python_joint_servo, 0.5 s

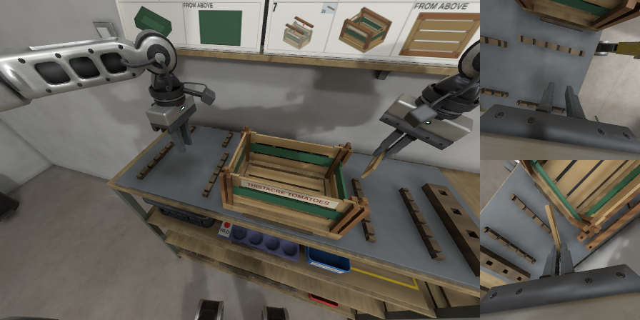R joints 104 69 -93 107 -83 90 -99, 433 -310 170, 13 8 -99, 65 74 14, 5. L joints 101 44 -93 101 -82 93 -45, 446 183 153, 0 0 -100, -98 21 0, 22. Torso joints 409. Base. Camera 121 7 425, 71 6 -70, 8 -100 0
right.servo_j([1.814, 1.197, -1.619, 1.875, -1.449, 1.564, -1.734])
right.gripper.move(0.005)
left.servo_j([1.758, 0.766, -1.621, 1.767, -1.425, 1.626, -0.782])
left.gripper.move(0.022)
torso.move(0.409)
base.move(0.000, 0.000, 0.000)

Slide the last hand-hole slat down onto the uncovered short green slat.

right.servo_j([1.879, 1.058, -1.551, 1.986, -1.339, 1.725, -1.830])
right.gripper.move(0.000)
